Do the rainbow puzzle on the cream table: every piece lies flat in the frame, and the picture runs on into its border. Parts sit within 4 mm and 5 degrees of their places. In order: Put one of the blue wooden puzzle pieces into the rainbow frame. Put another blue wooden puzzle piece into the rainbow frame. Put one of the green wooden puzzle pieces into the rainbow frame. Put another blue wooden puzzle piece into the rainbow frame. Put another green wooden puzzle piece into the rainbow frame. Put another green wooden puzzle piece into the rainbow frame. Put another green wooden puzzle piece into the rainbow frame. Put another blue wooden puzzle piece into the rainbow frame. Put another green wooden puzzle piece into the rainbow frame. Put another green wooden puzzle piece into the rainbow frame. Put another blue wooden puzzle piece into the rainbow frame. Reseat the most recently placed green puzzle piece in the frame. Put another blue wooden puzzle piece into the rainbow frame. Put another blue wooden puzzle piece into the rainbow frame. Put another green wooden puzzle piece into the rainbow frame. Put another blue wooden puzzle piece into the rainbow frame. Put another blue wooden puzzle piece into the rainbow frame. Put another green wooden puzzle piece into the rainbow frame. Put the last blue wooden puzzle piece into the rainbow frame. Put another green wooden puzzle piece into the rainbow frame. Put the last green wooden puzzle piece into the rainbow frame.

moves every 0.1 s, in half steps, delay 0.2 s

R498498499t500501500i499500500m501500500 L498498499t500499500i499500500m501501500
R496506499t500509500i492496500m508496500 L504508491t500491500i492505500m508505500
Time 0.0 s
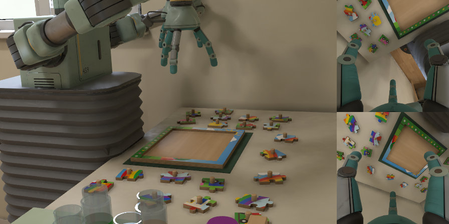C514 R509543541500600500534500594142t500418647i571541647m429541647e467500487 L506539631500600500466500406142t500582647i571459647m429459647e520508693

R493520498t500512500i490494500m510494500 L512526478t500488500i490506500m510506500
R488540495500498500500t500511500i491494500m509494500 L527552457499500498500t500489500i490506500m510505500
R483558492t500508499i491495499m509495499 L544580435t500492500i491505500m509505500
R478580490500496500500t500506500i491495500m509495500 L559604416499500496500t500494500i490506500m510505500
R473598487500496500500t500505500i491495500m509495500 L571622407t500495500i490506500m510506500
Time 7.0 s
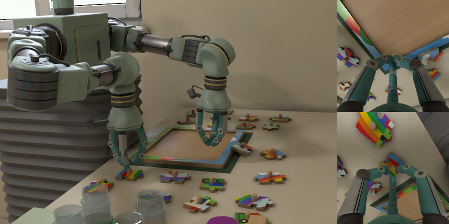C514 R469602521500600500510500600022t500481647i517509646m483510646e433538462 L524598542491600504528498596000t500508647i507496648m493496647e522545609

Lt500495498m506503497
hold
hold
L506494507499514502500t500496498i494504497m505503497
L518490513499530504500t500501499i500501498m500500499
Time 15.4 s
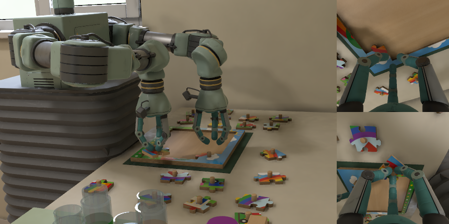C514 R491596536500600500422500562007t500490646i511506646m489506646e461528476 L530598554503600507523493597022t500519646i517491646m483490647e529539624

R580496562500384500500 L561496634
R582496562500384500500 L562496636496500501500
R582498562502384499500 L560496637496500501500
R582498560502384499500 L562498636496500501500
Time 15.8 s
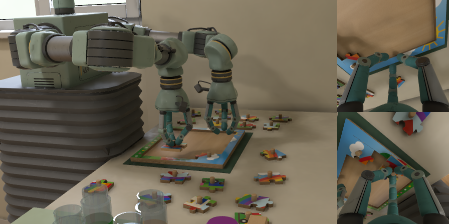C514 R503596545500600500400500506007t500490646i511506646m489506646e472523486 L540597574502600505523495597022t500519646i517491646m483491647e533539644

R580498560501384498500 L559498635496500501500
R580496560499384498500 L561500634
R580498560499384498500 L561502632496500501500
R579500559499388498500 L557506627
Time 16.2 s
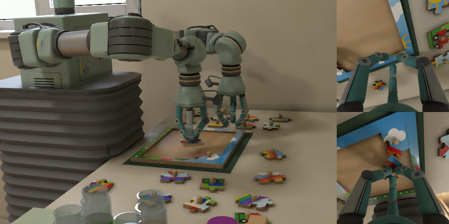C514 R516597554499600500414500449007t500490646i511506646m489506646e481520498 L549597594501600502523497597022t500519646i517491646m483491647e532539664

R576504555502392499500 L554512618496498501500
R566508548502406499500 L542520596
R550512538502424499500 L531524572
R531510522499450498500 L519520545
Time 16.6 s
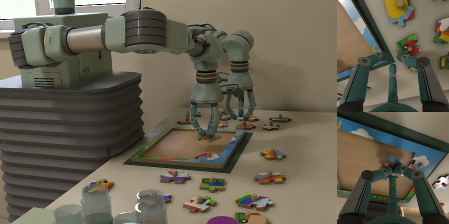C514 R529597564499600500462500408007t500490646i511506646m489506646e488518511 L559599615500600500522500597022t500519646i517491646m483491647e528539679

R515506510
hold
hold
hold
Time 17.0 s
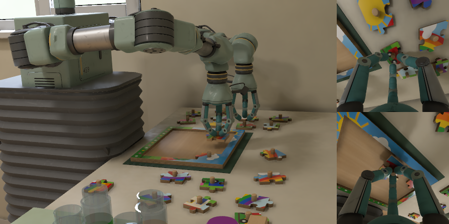C514 R533599567500600500483500402007t500490646i511506646m489506646e490519515 L562602621500600500522500598022t500519646i517491646m483491647e527540682

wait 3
R496498499 L497496497
R495498497 L496496495
hold
hold
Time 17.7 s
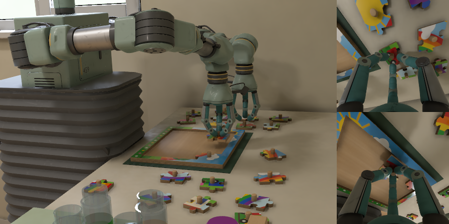C514 R533599567500600500483500401007t500490646i511506646m489506646e490519516 L562602621500600500522500598022t500519646i517491646m483491647e527540682

hold
hold
R496508499502498501500 L496512499
R496520499 L496526499t500496500i497501500m505503499
R496528499 L496530499
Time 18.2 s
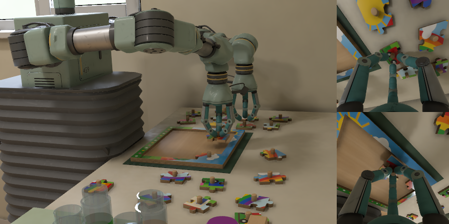C514 R533599567500600500483500401007t500490646i511506646m489506646e490519515 L562602621500600500522500598022t500519646i517491646m483491647e527540682

R498528499502498499500 L498524499t500496500i496502500m505503499
R498522499i490495495m511495494 Lt500496500i496502500m504502500
R499516498t500505498i492496497m508496496 Lt500496500m504502500
R499510498t500502499i497499499m503499499 Lt500496500i496502500m504502500
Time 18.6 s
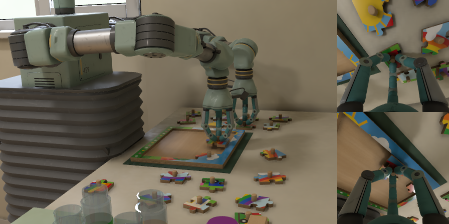C514 R533604567499600501484501401007t500490646i511506646m490506646e490522515 L562607621500600500522500598011t500513646i513493646m489494646e527542682

R499506498t500499500i501500500m499500500 L498494499t500501500i499501500m501500500
Rt500498500i502501500m498501500 L496476499500502500500t500497499i496502498m504502498
Rt500497499i503502499m497501499 L489456497500508500500t500494497i492504496m508505495
R496496499t500496500i504502500m496502500 L460440491500530500500t500492496i491505495m509505494
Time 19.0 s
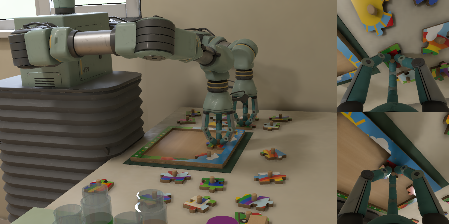C514 R533605567500600501484501401010t500488646i512507647m488507646e490524515 L562606620500600500522500598010t500513647i512493647m490494647e527542682

R498488499t500495500i503502500m496502500 L427438484500558500500t500495497i493504496m507504496
R501472498t500495501 L391452477500586500500i494504496
R510458491i501501500 L370468473500604500500
R538452474499500496500i501501500 L356484470500614500500
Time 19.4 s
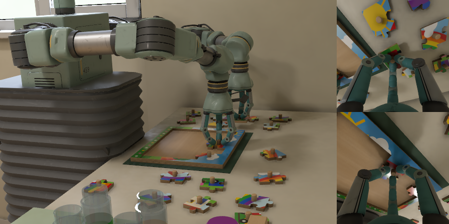C514 R533604567500600501484501401019t500483646i515509646m484509646e490523515 L554598619500600500544500590008t500512646i511494646m491495646e527537684

R568458455500502492500 L352492469501618502500
R603470437499502488500 L349496468501620502500
R622482426499502484500 L349496468501620502500
R629496420497502482500 L351500468500618500500t500494497i492505496m508504496
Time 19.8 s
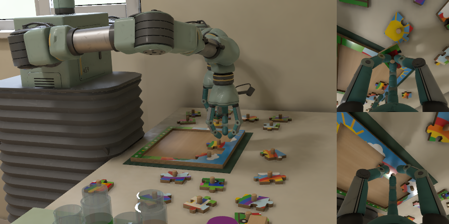C514 R544598561503600501484501401021t500481647i516509646m483509646e490520516 L529596613500600500591500542008t500512646i511494646m491495646e527535684

R627506420497502482500 L356504470500614500500
R607518430498502484500 L376508475500598500500
R582526445 L401512480501578502500t500493497m509505495
R548522465 L436510487501550502500t500495498i494504497m506504497
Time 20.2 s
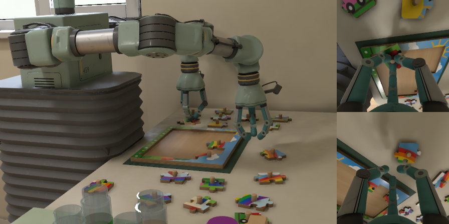C514 R563599549511599500483502402021t500481647i516509646m483509646e493524521 L509597609501600500599499486007t500512646i511494646m491495646e530534676

R524514483 L463506494501528502500
R507504494499500496500
hold
hold
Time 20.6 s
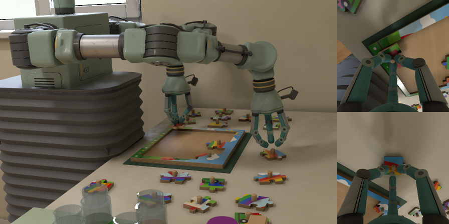C514 R568602546513599500483502402021t500481647i516509646m483509646e494529526 L503599608500600500595500470008t500512646i511494646m491495646e531535672

hold
R497512497 L499510496498504499500
R499526496t500504500i497498500m503499500 L499522496498506499500
R499530496t500505500i496498500m504498500 L499530496498508499500
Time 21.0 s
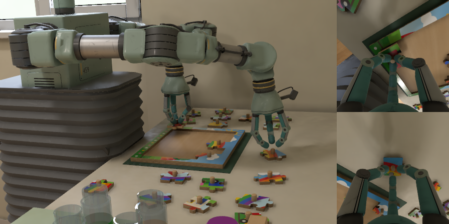C514 R568602546514599499483502402021t500481647i516509646m483509646e494529526 L503599608500600500595500469008t500512646i511494646m491495646e531535672

R499522496t500505500i496498500 L498528499
R498512499t500505500i496498500m504498500 L496522501
Rt500505500i496498500m504498500 L496516501t500496498i495503497m505502497
Rt500505500i496498500m504498500 L496510501t500499499i498501499m502501499
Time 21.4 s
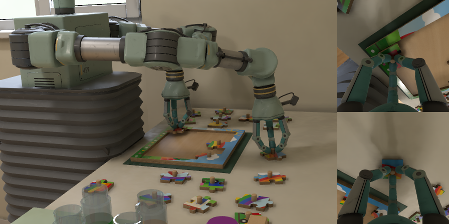C514 R569606546514599499483502402011t500488647i512507647m488507646e494532527 L503604608500600499594499466008t500512646i511494646m491495646e531538672

R496496499t500501499i499499499m501499499 L498506499t500501500i501500500m499500500
R496488499t500504498i495497497m505497497 L498504499t500502500i502499500m498499500
R494476500t500507496i491494494m509495495 L498500499t500503500i503498500m497498500
R488462501500502500500t500509496i489494494m511494494 L498494499t500504500i504498500m496498500
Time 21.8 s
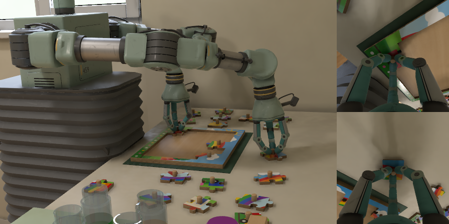C514 R569606546514599499483502402009t500489647i511507647m489507646e494532527 L503605608500600499594499466011t500514646i512493646m489495646e530539672

R478452502500508500500m510494494 L498488499t500505500i504497500m495497500
R457454508500518500500 L504472499499504498500i502498500m496497500
R436456510500528500500t500507496 L515458502499512498500
R415466516500538500500 L549454505499534498500i500500501
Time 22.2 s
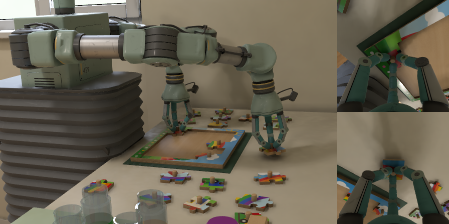C514 R567601546514599499480502402007t500490646i510506646m489506646e493527524 L503604608500600499594499465020t500518646i516491646m485492646e530538672

R403474517500544500500 L586458509500558500500
R393484520500548500500 L624470512500582500500
R391492521500550500500 L648480516502598499500
R391498521500550500500 L663488518499608498500
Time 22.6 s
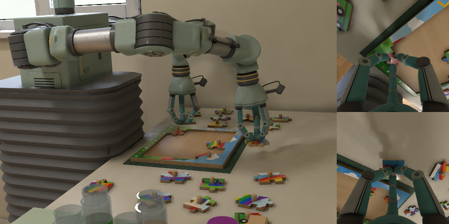C514 R554597549514599496460502408007t500490646i510506646m489506646e489519513 L513598609500600498583499444022t500519646i516490647m484491646e530530677

R393500520501550502500 L670494518499612498500
R403502517501546502500 L672496520499614498500
R413504516501540502500 L671496518501614498500
R431508513500534500500 L668496519501614498500
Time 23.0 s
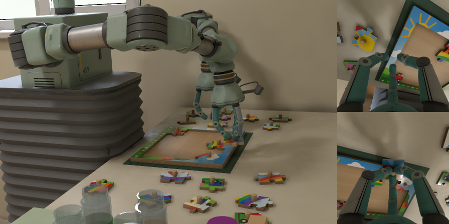C514 R538597552512599492438501422007t500490646i510506646m489506646e486516507 L538597611499600498541499409022t500519646i516490647m484491646e528524680

R445508510500526500500 L665498517501612496500
R462506507 L661502518499610496500
L657508518501606496500
R490500501501504502500 L634518516501592498500
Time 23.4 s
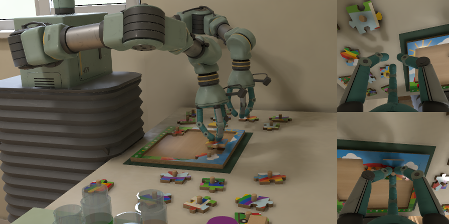C514 R529598554511599490426501432007t500490646i510506646m489506646e485516505 L567598614499600499477499403022t500519646i516490647m484491646e530521674

L605526512501572498500
L565522509501548498500
hold
L511502503
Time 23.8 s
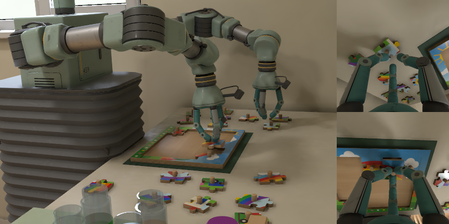C514 R528599554510599490425501433007t500490646i510506646m489506646e485516505 L583602616499600500444500417022t500519646i516490647m484491646e533524664

L502498499499504498500
hold
hold
R499506498505500503500 L497512497
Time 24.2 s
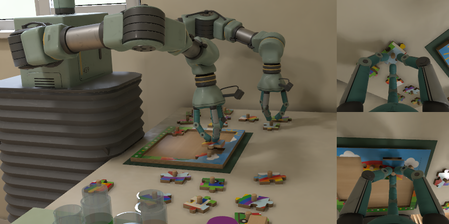C514 R528598554510599490426501433007t500490646i510506646m489506646e485516505 L584602617500600500441500419022t500519646i516490647m484491646e533525662

R499514498510500505500 L497526497t500497501i496503500m503502501
R499520498 L495530497t500496501i495503500
R499520498 L496524499t500496500m504502500
R498518501 Lt500494500i495503500m505503500
R498518501 Lt500494500i495503500m505503500
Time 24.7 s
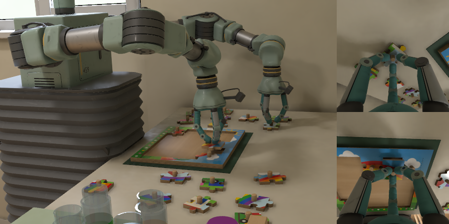C514 R528601554507600494425502433007t500490646i510506646m489506646e484519504 L584606616500600500441500419014t500515647i512493647m486492647e533527662

R498514499 Lt500495500i495503500m505503500
R499512498t500506497i493496496m508496496 L496494499t500498499i496502498m503502498
R499508498t500502499i497499499m503499499 L496478499t500495497i492504495m507504495
R499506498t500499500i501500500m499500500 L493458496500494500500t500492495i488507492m511506493
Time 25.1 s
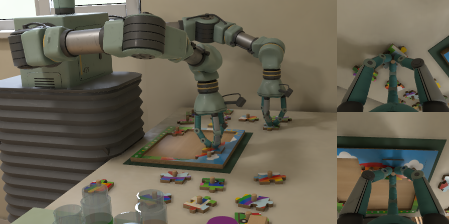C514 R528604554507600495425502433007t500490646i510506646m489506646e485521504 L584607616500600500441500419009t500512648i510494648m489494648e533528662

Rt500498500i502501500m498501500 L475442484500474500500t500491495m512506493
Rt500497500i503501500m497501500 L449438469500448500500
R498494499t500496500i504502500m497502500 L422450454500422500500
R496490499t500494500m496503500 L406466441500402500500
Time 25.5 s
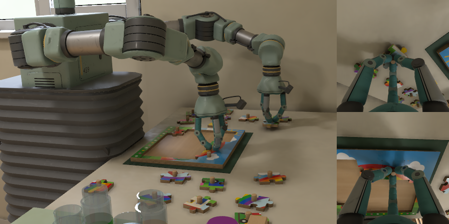C514 R529605554507600495425502433012t500488646i512507646m487507646e485522504 L581600615500600500449500414007t500511646i509495647m489494647e533523663

R493474496m498502500 L396482434500392500500
R483462490i502501500 L391490431500386500500
R457456473502500501500 L389494432501384502500
R426460452503500503500t500499500 L389496432501384502500
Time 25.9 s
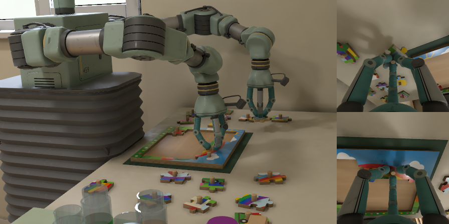C514 R528602553507600495425502433020t500482646i515509646m484510646e484520503 L567597605500600500499500400007t500511646i509495647m489494647e532521665

R397472430504500505500 L391496431500384500500
R376482417504500505500 L390496429500384500500
R366490409504500505500 L391498431500382500500
R361494407504500507500m499500500 L391498431500382500500
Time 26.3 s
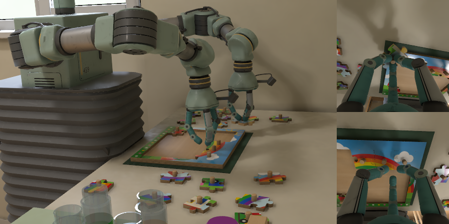C514 R516598545506600496425502433021t500481646i516509646m484510646e476516491 L551596595500600500555500417007t500511646i509495647m489494647e533523662

R359496407504500507500 L391498433500382500500
R357498408504500507500 L391498433501384502500
R359498407504500507500 L391496433501384502500
R359498407504500505500 L390498434501384502500
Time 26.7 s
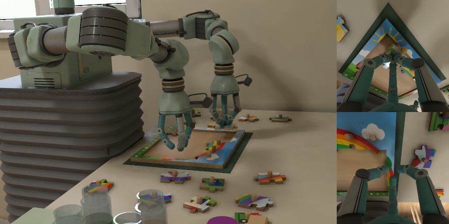C514 R497597533503600498425501433022t500481646i516509646m483510646e458515475 L537596586500600500590500456007t500511646i509495647m489494647e534527654

R359498407504500507500 L391496433500382500500
R360500409504500507500 L391498433500384500500
R363504412504500507500 L394500435500386500500
R371512418504500505500 L399504439500392500500
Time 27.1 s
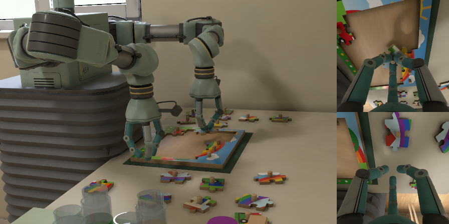C514 R476597518501600501425501433022t500481646i516509646m483510646e434517462 L521596576500600501599500515007t500511646i509495647m489494647e533533643

R391520433504500505500 L412510448500406500500
R417526449 L430514460500424500500
R448522469 L455510475498450501500
hold
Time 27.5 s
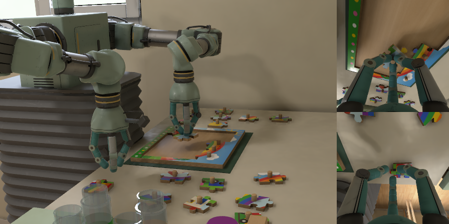C514 R456600505498600503425500433022t500481646i516509646m483510646e408522457 L505598565500600501574500568007t500511646i509495647m489494647e531540631

L491502496
hold
hold
hold
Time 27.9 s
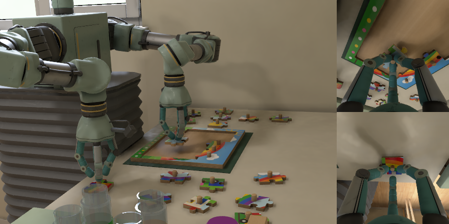C514 R453602503497600503425500433022t500481646i516509646m483510646e403523457 L502599564499600500565500576007t500511646i509495647m489494647e530543628

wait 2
R501496504 L502498506
hold
Li488505493m511507493
hold
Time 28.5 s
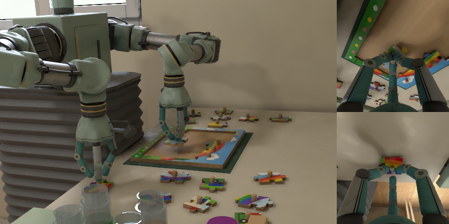C514 R453602503497600503425500433022t500481646i516509646m483510646e404523457 L502599564499600500565501576007t500511646i509495647m489494647e530543628

hold
R497514505 L497510505501496498500
R495528505t500504500i497498500m503498500 L498520507501492498500
R495532505i496498500m504498500 L498528507
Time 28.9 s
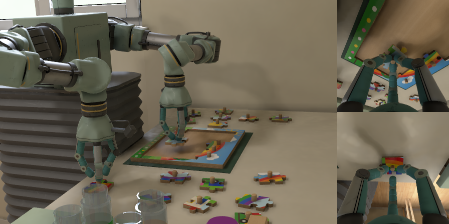C514 R453602503497600503425500433022t500481646i516509646m483510646e404523457 L502599564499600500565500576007t500511646i509494647m489494646e530543629

R497522503t500504500m504498500 L497528505
R497510503t500504500i496498500m504498500 L499522504
Rt500504500i496498500m504498500 L499516502t500494497i491505495m509505496
R499500502t500504500i496498500m504498500 L499510502t500498499i497502499m503502499
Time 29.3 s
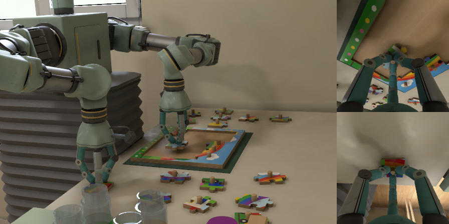C514 R452606503497600503425500433014t500485646i513508646m487508646e405525457 L502603565500600501563499578007t500511646i509494647m489494646e529546629

R499496502t500505500i496497500m504497500 L499508502t500501500i501500500m499500500
R499482502t500502499i496498498m504498498 L499504502t500502500i502499500m498499500
R502466506500498500500t500505497i492495495m508495495 L499500502t500503499i503498499m497498499
R512452521500492500500t500508495i489493492m511493492 L499496502t500504500i504497500m496498500
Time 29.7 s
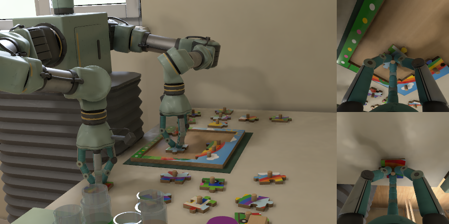C514 R452606503497600503425500433008t500488647i511506648m489506648e405525457 L502605565500600500563499578010t500513647i510494647m488494647e529547629

R525444543500482500500m510494493 L499490504t500505500i507496500m495496500
R546450572500470500500i490495494m510495494 L504474507i505497500m496497500
R560460595498460501500 L514458513m499499500
R570474613500452500500 L540452532
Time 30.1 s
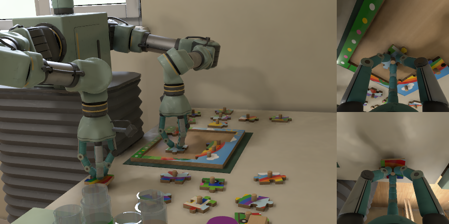C514 R455599508497600503430500428007t500489646i510506646m490506646e411521457 L502604565500600501563499578021t500518646i516491646m483491646e529546629

R573486623500450500500 L570456557
R574494627500448500500 L600470582
R576496628500448500500 L617480598498502501500
R576498628500448500500e669488597 L628490605
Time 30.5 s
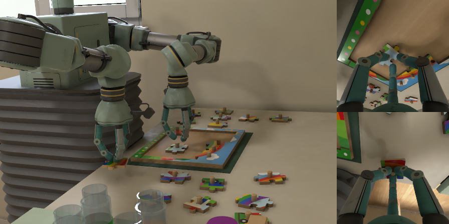C514 R465596522496600502447499415007t500489646i510506646m490506646e439517464 L508599569500600501563499578022t500519646i517490646m484491646e532541638

R576498626502448499500e651488605 L633494608
R576498626502448499500 L633496608
R576498626502446499500 L633496610
R576496626502446499500 L633496610
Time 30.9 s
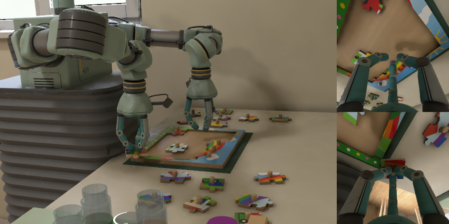C514 R477596541495600500472499404007t500489646i510506646m490506646e464515479 L528597585500600500563500577022t500519646i517490646m484491646e533538657

R576498626502446499500 L635496609501502498500
R575498624502448499500 L635498609
R575498624500448500500 L635498607
R574498622499448498500 L635498607
